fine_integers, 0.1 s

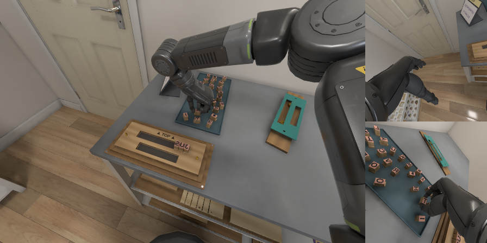R 557 -167 36, 0 0 -100, -24 -97 0, 7, tips 16 30 124, 16 60 125, 6 44 71, -10 41 63, -21 39 57. L 386 334 276, 0 0 -100, -100 0 0, 96, tips 15 12 123, 21 -106 124, 4 -106 125, -13 -107 122, -28 -104 102. Base. Head -12 35. Camera 200 -16 404, 64 -17 -75, -20 -98 5
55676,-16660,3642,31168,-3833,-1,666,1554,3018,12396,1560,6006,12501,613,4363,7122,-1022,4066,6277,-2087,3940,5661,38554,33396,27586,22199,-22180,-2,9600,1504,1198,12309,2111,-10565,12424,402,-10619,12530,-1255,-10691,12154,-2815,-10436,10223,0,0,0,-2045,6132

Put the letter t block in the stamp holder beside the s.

54900,-15940,6176,31279,-2607,-23,0,1666,4367,12020,1757,4718,12109,612,4355,6895,-1026,4072,6048,-2034,4035,5505,38519,33397,27606,22200,-22181,4,9600,1502,1198,12309,2112,-10565,12424,402,-10619,12530,-1257,-10691,12154,-2816,-10436,10223,-23,-13,1,-2022,6108
